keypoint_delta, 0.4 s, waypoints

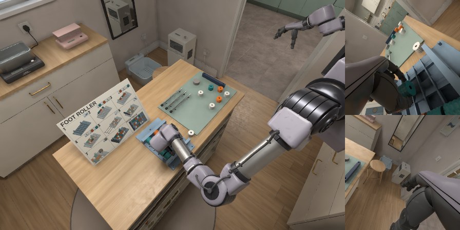R 658 637 986, 0 100 0, -50 0 86, 96, tips 15 -12 123, 26 105 124, 5 106 125, -16 106 122, -40 102 103. L -33 920 503, -24 95 22, -55 5 -83, 19, tips 15 -22 124, 22 -68 126, 5 -44 66, -12 -41 59, -27 -39 54. Base. Camera 1837, 0 81 58, 100 0 0

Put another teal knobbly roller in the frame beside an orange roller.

L506506494495492524479493499t501494499i499506498m500500500r500500500l500500500 B500500500
